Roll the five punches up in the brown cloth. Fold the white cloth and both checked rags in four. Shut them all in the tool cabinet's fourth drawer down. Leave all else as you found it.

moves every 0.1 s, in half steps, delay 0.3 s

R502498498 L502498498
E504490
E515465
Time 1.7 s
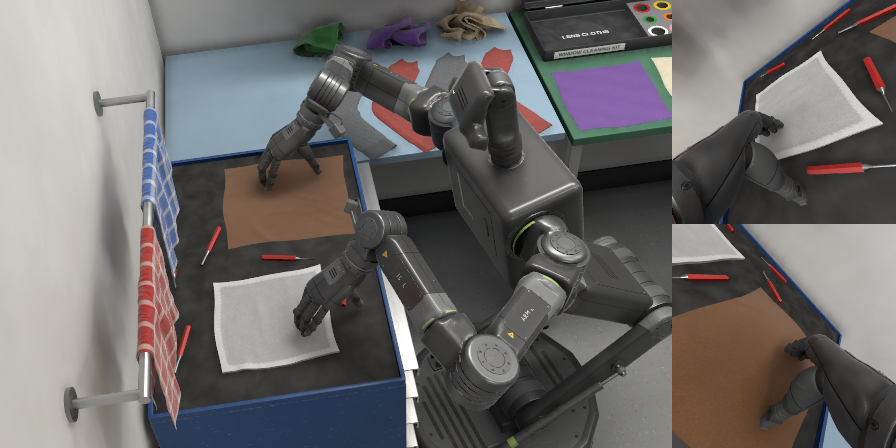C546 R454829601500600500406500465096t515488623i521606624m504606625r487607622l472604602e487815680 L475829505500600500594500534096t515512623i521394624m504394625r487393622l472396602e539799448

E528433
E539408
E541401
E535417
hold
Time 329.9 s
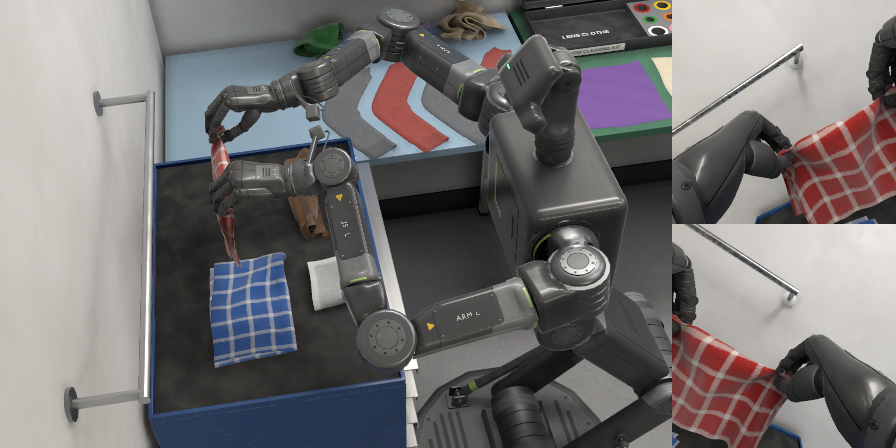C546 R424774572436573475427432490000t516541624i521556626m505553624r487552621l472551609e514774651 L430774529433574507574567509000t516460624i521447626m505448625r488451621l473448609e501790459

R466522546501500492500 L466524546501500490500
R464522546501500492500 L466524546501500490500e496484550
R464524546501502492500 L466524544503500492500e494464546
R464522544501502492500 L466522544503500492500e497450542
R464522544503500490500 L465522542501500492500e501448544
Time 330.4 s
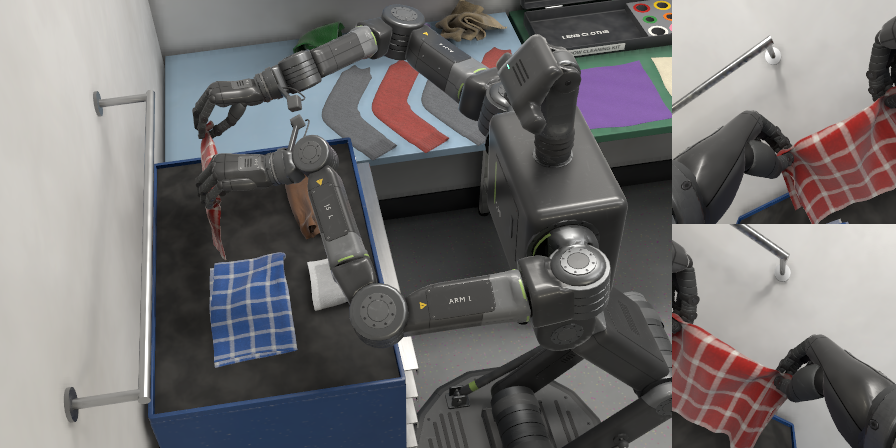C546 R416780584442578476422439490000t516541624i521556626m505553624r487552621l472551609e517774653 L422780541439579507579561510000t516460624i521447626m505448625r488451621l473448609e499789471

R464520544503500492500 L466520544501500492500e503452555
R469518540501500492500 L469520538501500492500e505460557
R476516533501500494500 L476516533503500494500e505470555
R481510526500500496500 L481510524502500496500e507478545
R488508517500500496500 L488506517e506486535
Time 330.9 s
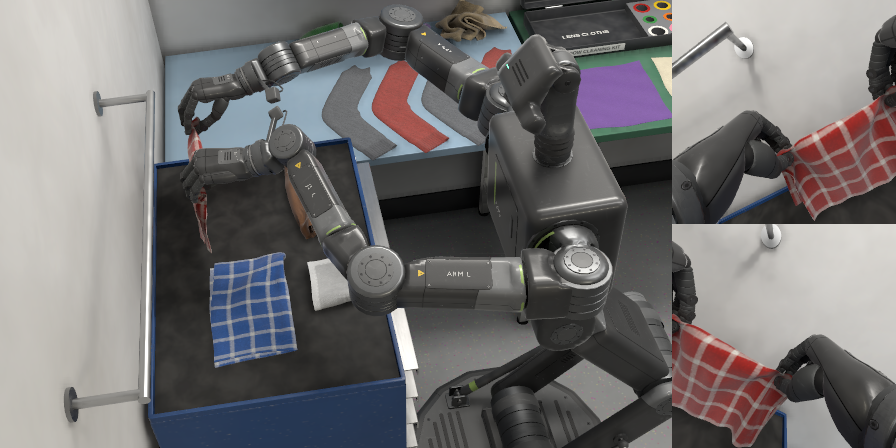C546 R407787595448582477417445489000t516541624i521556626m505553624r487552621l472551609e516774652 L413787552445583508583555510000t516460624i521447626m505448625r488451621l473448609e498779482

R495502507 L495502507500500498500
R500498500
hold
hold
hold
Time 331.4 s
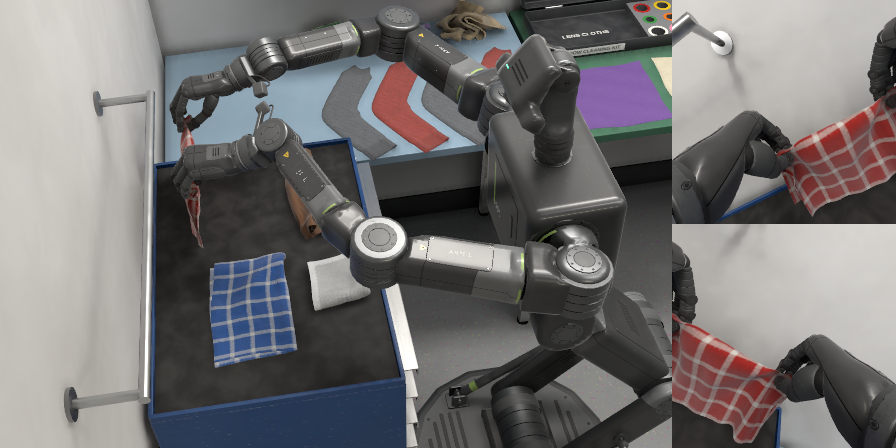C546 R402791602452584477415448489000t516541624i521556626m505553624r487552621l472551609e515774651 L408790559448585509585551511000t516460624i521447626m505448625r488451621l473448609e500774491

hold
hold
R503498494 L502498496
R503498492 L503498494
R503498492
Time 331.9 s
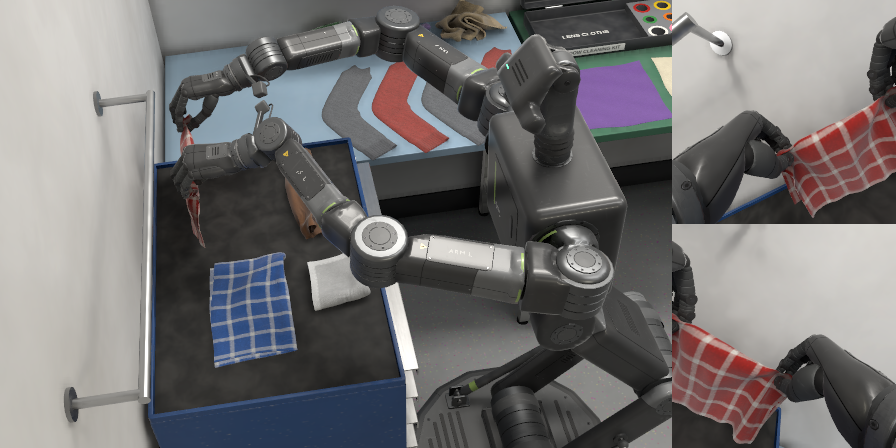C546 R402790602451584477415448489000t516541624i521556626m505553624r487552621l472551609e515774651 L408790559448585509585551511000t516460624i521447626m505448625r488451621l473448609e500774492

hold
hold
hold
hold
hold
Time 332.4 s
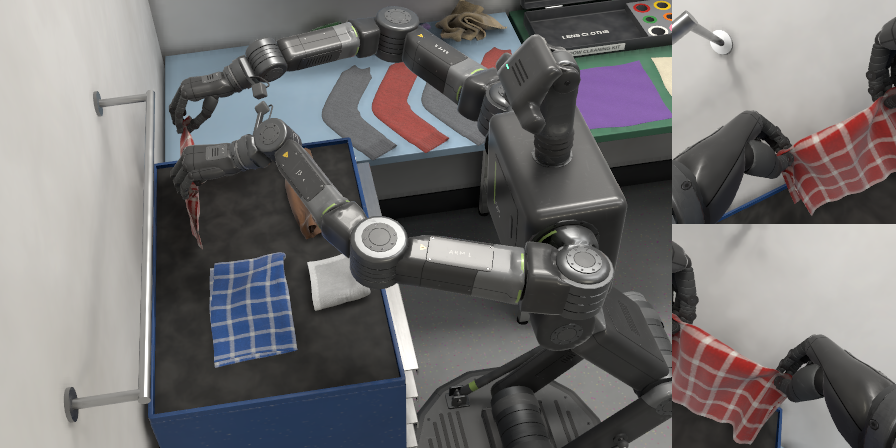C546 R402791601452584477415448489000t516541624i521556626m505553624r487552621l472551609e515774651 L408790558448585509585551511000t516460624i521447626m505448625r488451621l473448609e500774491

hold
hold
R500504498 L500504496
R498512498502500500500 L497512496e501498504
R494522497502500498500 L493522493e502498502
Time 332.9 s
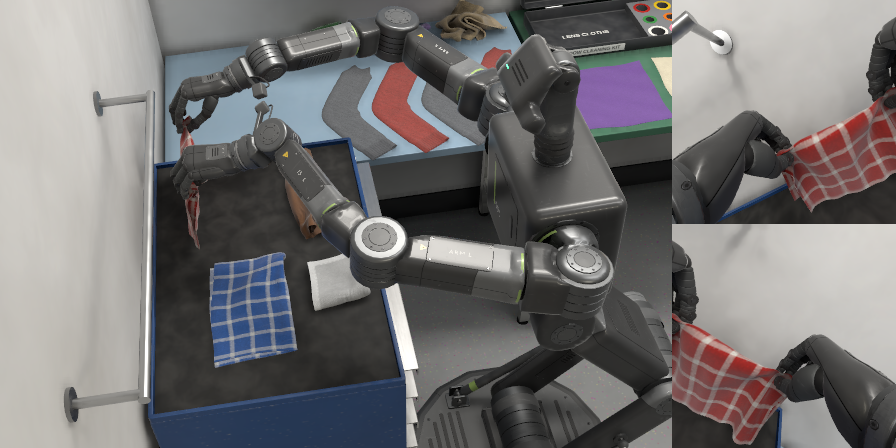C546 R402791601452584477415448489000t516541624i521556626m505553624r487552621l472551609e515774651 L408790558448585509585551511000t516460624i521447626m505448625r488451621l473448609e500774491

R494528499 L493526491e500500504
R500532500500500498500 L499532494500500498500
R510532501 L507534495
R520530500 L516532498
R526526501 L524528499
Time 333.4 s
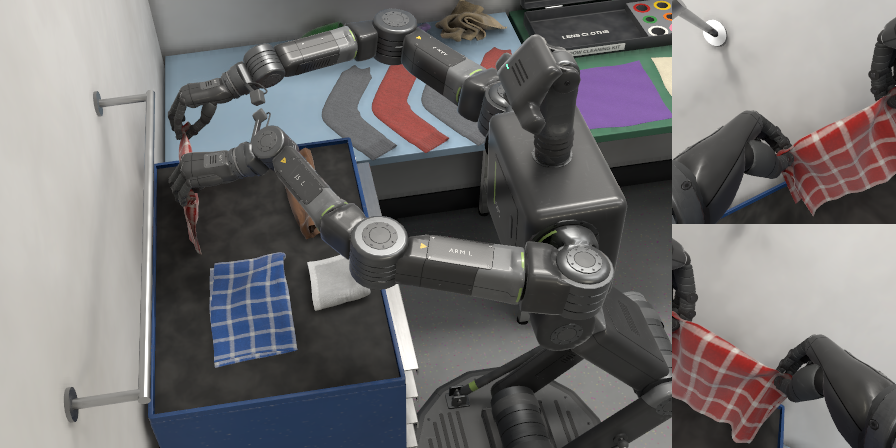C546 R400796601452585478415449489000t516541624i521556626m505553624r487552621l472551609e514775650 L406795557448585509585551511000t516460624i521447626m505448625r488451621l473448609e500774491

R530522502 L530526502
R532522502502500498500 L532522502
R532522502 L532522502
R530522502 L530522502
R530524502 L530524502500500498500
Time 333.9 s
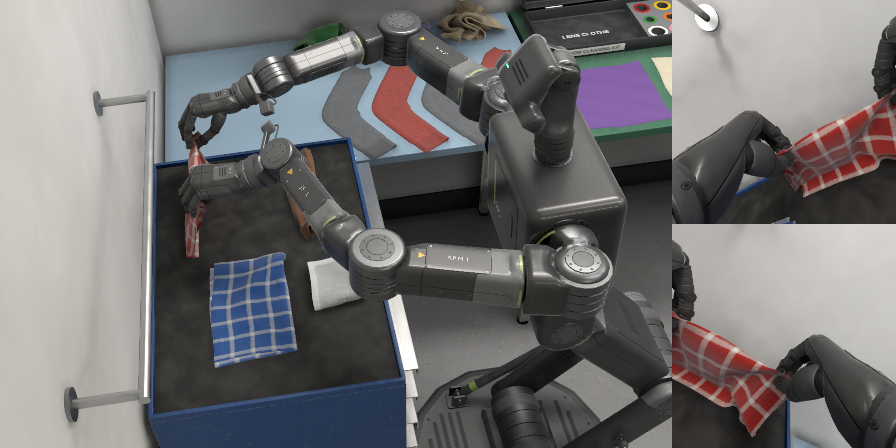C546 R405803602452585478415449489000t516541624i521556626m505553624r487552621l472551609e517778653 L411803558449585509586550511000t516460624i521447626m505448625r488451621l473448609e499778488

R530522502 L530522502
R530524502 L530524502
R530524502 L530524502
R528524501 L530524502
R528524501500500498500 L530524502
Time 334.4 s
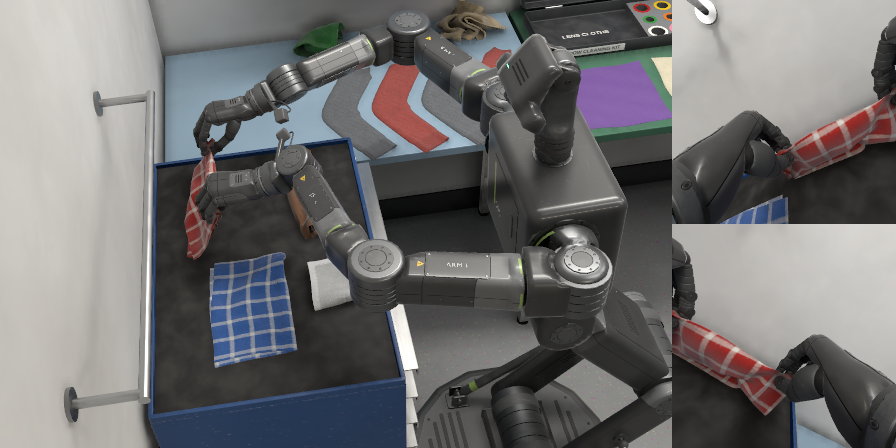C546 R412809603453586479414450488000t516541624i521556626m505553624r487552621l472551609e522780657 L417809559449586509586550511000t516460624i521447626m505448625r488451621l473448609e499781485

R528524499 L530526502500500498500
R528524501 L528524501
R530524502 L528524501
R530524502500500498500 L530524502500500498500
R532522502 L532524502
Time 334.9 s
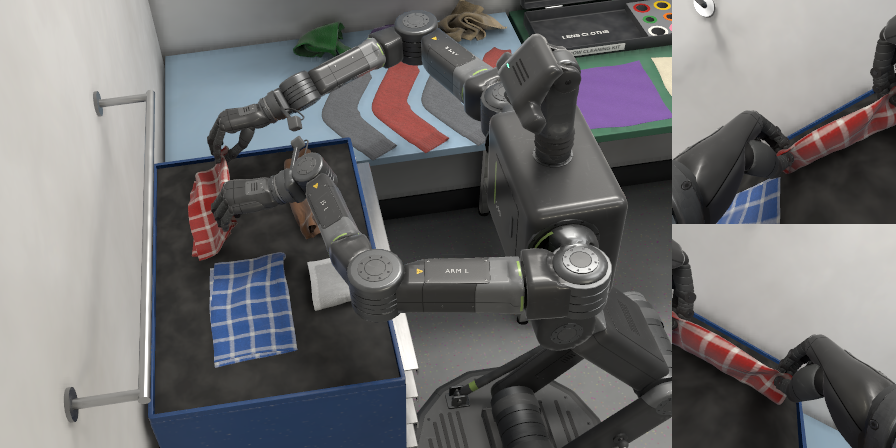C546 R418816604454586479414451488000t516541624i521556626m505553624r487552621l472551609e527783660 L424815559450586509586549511000t516460624i521447626m505448625r488451621l473448609e498785483

R532520502 L532520502
R534520502 L534520502
R534518502500500498500 L534518502
R534518502 L534518502500500498500
R532516502 L534516502
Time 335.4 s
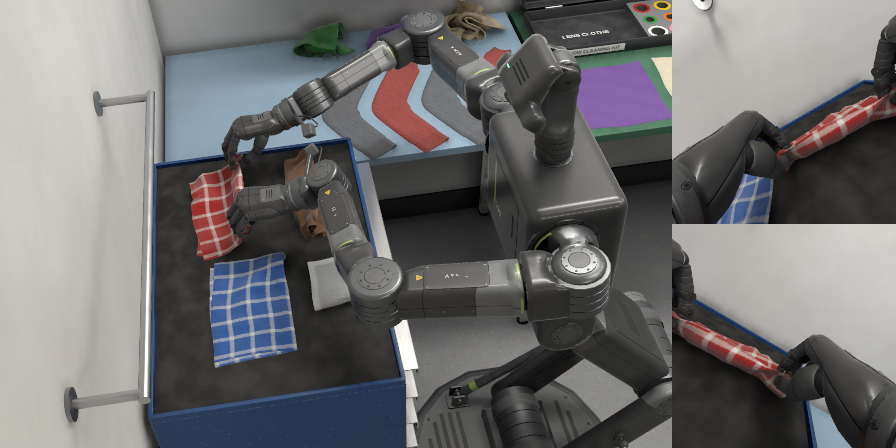C546 R425822605455587479413452488000t516541624i521556626m505553624r487552621l472551609e532784662 L431822560451586509587548511000t516460624i521447626m505448625r488451621l473448609e499789482

R530514502 L530516502e500506502
R526510501500500498500 L526512501500500498500e500502504
R522508501 L520508500
R516506500 L516504500
L510502499
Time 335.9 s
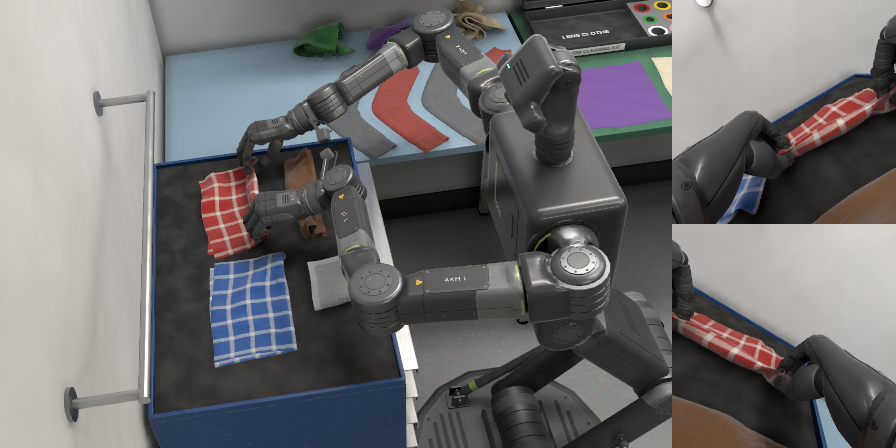C546 R432826606455587479413452488000t516541624i521556626m505553624r487552621l472551609e538785665 L438826561451587509587548511000t516460624i521447626m505448625r488451621l473448609e499792481

R504498499
hold
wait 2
R496490498 L496492498
R490484497 L488484497
R479474493500500502500 L480474496
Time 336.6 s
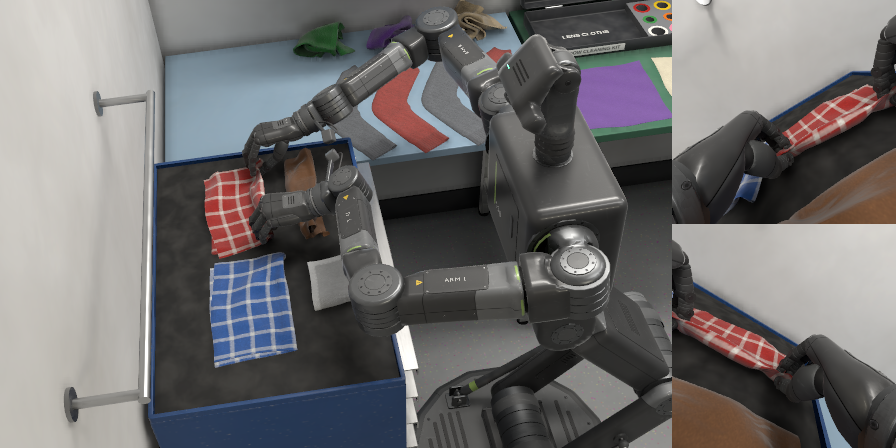C546 R435828606456587479412453488000t516541624i521556626m505553624r487552621l472551609e540785665 L441828562452587509588547511000t516460624i521447626m505448625r488451621l473448609e499793481

R473468493 L475466493502500502500
R469462492e475490491 L471464492
R470462494500500502500e477486491 L469464492
R471462492 L468462494500500502500
R470464494 L470462494
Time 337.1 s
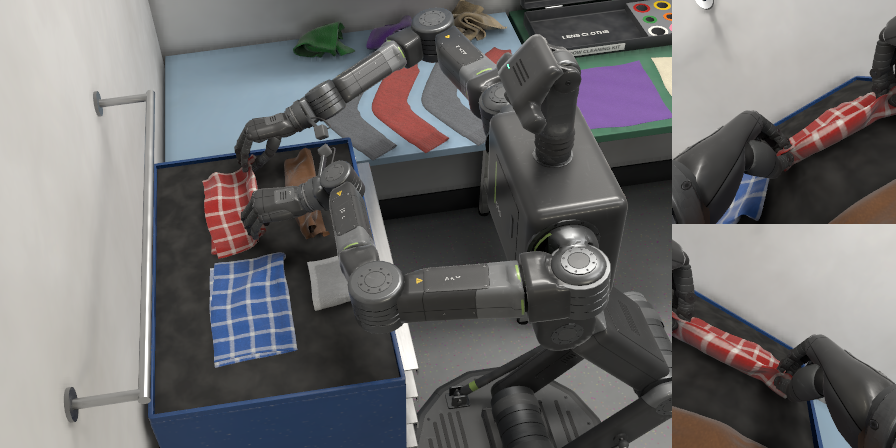C546 R430823605455587479413452488000t516541624i521556626m505553624r487552621l472551609e537785664 L436823561452587510587547512000t516460624i521447626m505448625r488451621l473448609e499791481

R470464494 L470464494
R470462494 L469462492
R471460492 L470462494e499476512
R470460494500500500500 L470462494e501474510
R470462494 L470462494
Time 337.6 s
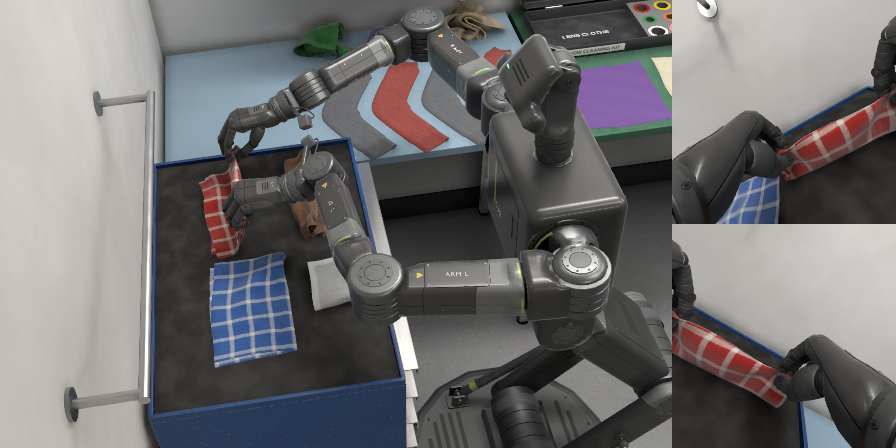C546 R423816604455587479413452488000t516541624i521556626m505553624r487552621l472551609e531782662 L429815560451587509587548511000t516460624i521447626m505448625r488451621l473448609e498787482

R470462494 L471460492
R471464492 L471462492
R469460492500500500500 L471462492502498500500
R468462494 L471464492
R468464494500500498500 L468464494500500498500
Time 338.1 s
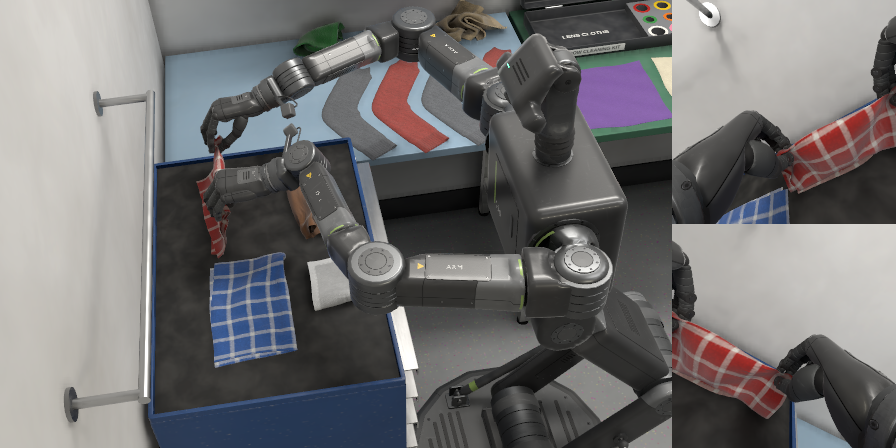C546 R415806603455587478413452488000t516541624i521556626m505553624r487552621l472551609e525780659 L420806559451587509587548511000t516460624i521447626m505448625r488451621l473448609e498781484

R467466494 L467466492
R465468494 L465470492e505472525
R463472491500500500500 L463474491e507466527
R463474491 L463472491502500500500
R465476492 L467476494
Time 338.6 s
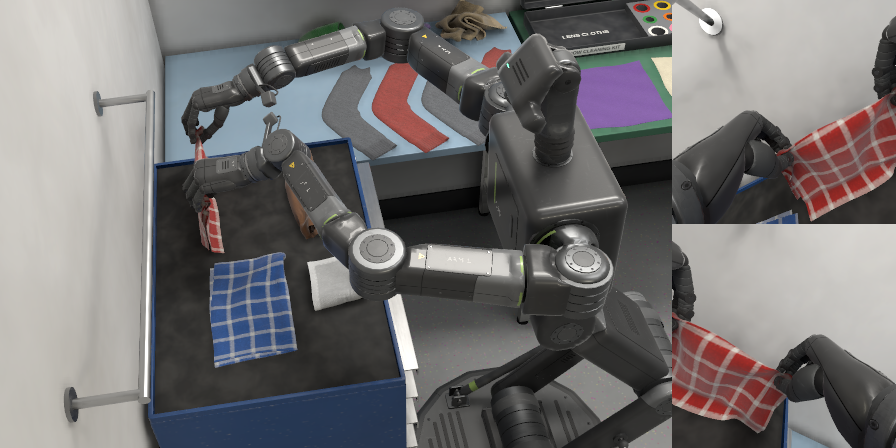C546 R407799602456587478412453488000t516541624i521556626m505553624r487552621l472551609e518777654 L413799558452587509588547512000t516460624i521447626m505448625r488451621l473448609e499777488

R470480494500500498500 L472480495500500498500
R478484495 L478484495
R486488496 L487488494
R494492497 L495492495
hold
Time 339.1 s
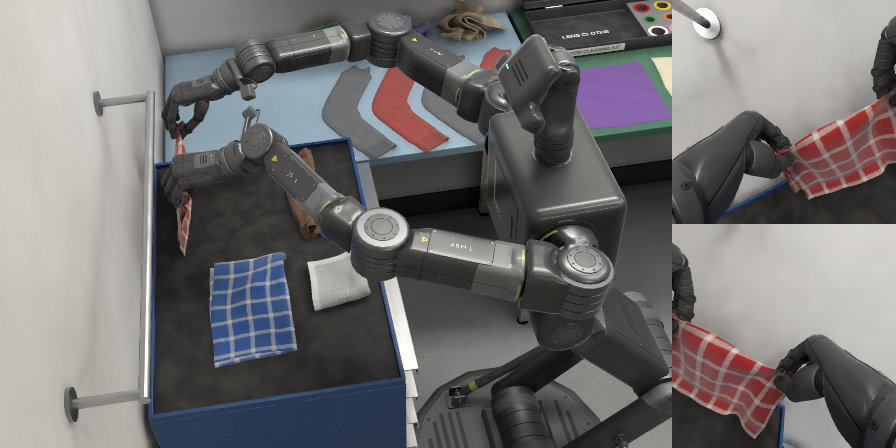C546 R397793601458588478412454488000t516541624i521556626m505553624r487552621l472551609e510775647 L403793557453588510588546512000t516460624i521447626m505448625r488451621l473448609e500772494

hold
hold
hold
hold
hold
